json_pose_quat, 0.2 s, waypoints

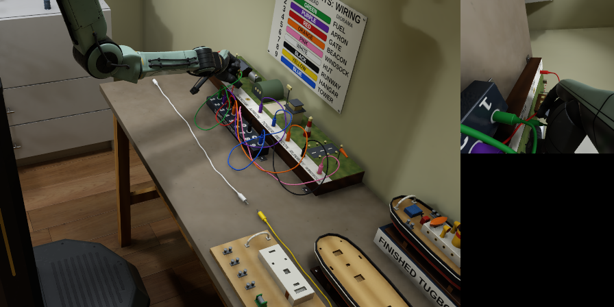R 689 185 68, 79 -11 -60, 18 98 5, 9, tips 23 37 129, 24 76 130, 8 53 88, -13 48 79. Base. Camera -91 -1141 916, 41 69 -60, 89 -44 10
{"arm": {"position": [0.689, 0.185, 0.068], "rotation": [0.445, 0.090, 0.891, -0.017], "gripper": 0.009, "thumb": [0.023, 0.037, 0.129], "index": [0.024, 0.076, 0.130], "middle": [0.008, 0.053, 0.088], "ring": [-0.013, 0.048, 0.079]}, "base": [0.000, 0.000, 0.000]}

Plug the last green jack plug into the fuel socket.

{"arm": {"position": [0.693, 0.184, 0.073], "rotation": [0.442, 0.084, 0.893, -0.029], "gripper": 0.008, "thumb": [0.022, 0.037, 0.129], "index": [0.023, 0.076, 0.130], "middle": [0.008, 0.053, 0.089]}}
